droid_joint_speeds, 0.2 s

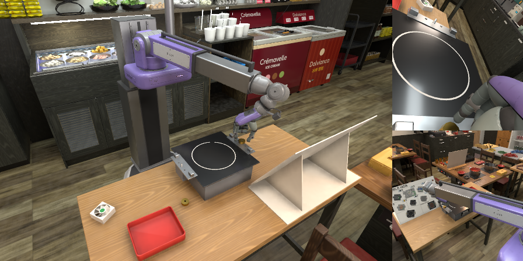R joints -13 85 261 -25 -113 137, 714 67 117, 0 0 -100, -61 -79 0, 17, tips 15 22 122, 15 73 123, 6 36 86, -9 31 78, -18 32 70. Torso joints 706. Base. Camera 1265 -534 668, -70 47 -54, 56 83 0

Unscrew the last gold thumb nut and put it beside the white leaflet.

[0.00, -0.01, -0.002, 0.00, 0.01, 0.01, 0.81, 0.000, 0.000, 0.000, 0.000, 0.000, 0.000, 0.000, 0.000, 0.000, 0.000, 0.000, 0.000, 0.000, 0.000, 0.000, 0.000, 0.000, 0.000, 0.00]
